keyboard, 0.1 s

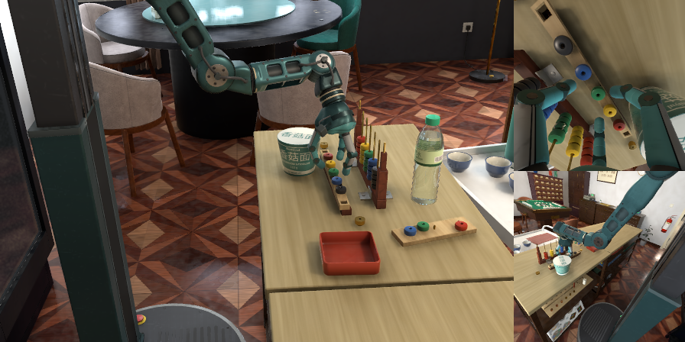R 169 629 1255, -3 100 -2, -53 0 85, 67, tips 0 -48 153, 24 14 152, -42 24 152. Base. Camera 1492, -2 46 89, 100 4 0

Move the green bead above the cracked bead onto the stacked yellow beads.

> d3 r12 w1 x11 thumb 0 5 0 index -2 -1 0 middle 5 -3 0
